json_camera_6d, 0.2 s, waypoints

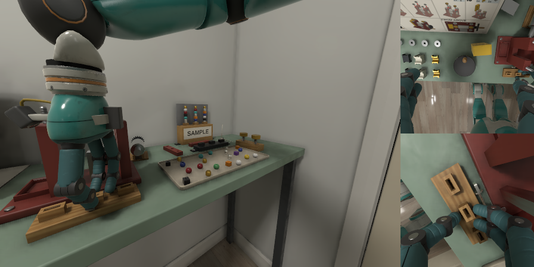R -164 91 212, -4 97 23, -19 -23 95, 17, tips 0 -18 146, 12 16 146, -12 16 146. L -421 -158 97, 0 98 18, 83 -10 55, 126, tips 0 75 145, 12 -74 147, -12 -74 147. Base. Head -34 10. Camera 942, 0 -98 -18
{"right": {"position": [-0.164, 0.091, 0.212], "rotation": [-0.980, 0.010, -0.198, -0.194, -0.233, 0.953], "gripper": 0.017, "thumb": [0.000, -0.018, 0.146], "index": [0.012, 0.016, 0.146], "middle": [-0.012, 0.016, 0.146]}, "left": {"position": [-0.421, -0.158, 0.097], "rotation": [-0.564, -0.150, 0.812, 0.826, -0.103, 0.554], "gripper": 0.126, "thumb": [0.000, 0.075, 0.145], "index": [0.012, -0.074, 0.147], "middle": [-0.012, -0.074, 0.147]}, "base": [0.000, 0.000, 0.000], "head": [-0.599, 0.183]}

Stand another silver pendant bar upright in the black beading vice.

{"right": {"position": [-0.164, 0.091, 0.212], "rotation": [-0.980, 0.009, -0.198, -0.195, -0.234, 0.953], "gripper": 0.011, "thumb": [0.000, -0.013, 0.146], "index": [0.012, 0.011, 0.146], "middle": [-0.012, 0.011, 0.146]}, "left": {"position": [-0.421, -0.158, 0.097], "rotation": [-0.564, -0.150, 0.812, 0.826, -0.103, 0.554], "gripper": 0.126, "thumb": [0.000, 0.075, 0.145], "index": [0.012, -0.074, 0.147], "middle": [-0.012, -0.074, 0.147]}, "base": [0.000, 0.000, 0.000], "head": [-0.598, 0.183]}
